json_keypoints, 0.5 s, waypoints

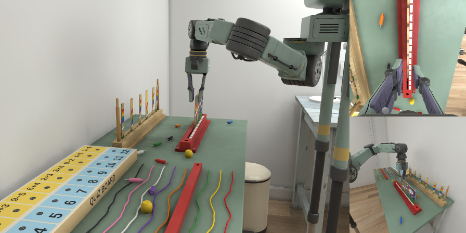R 592 -19 916, 3 0 -100, -100 0 -3, 19. Base. Camera 395 1236 1145, 21 -95 -23, -98 -22 0
{"arm": {"points": [587.8, -18.9, 1036.0, 611.6, -19.4, 916.7, 572.2, -19.6, 915.4]}, "base": [0.0, 0.0, 0.000]}

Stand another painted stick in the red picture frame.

{"arm": {"points": [615.1, -47.4, 1073.2, 641.9, -47.8, 954.0, 596.8, -48.0, 952.5]}}
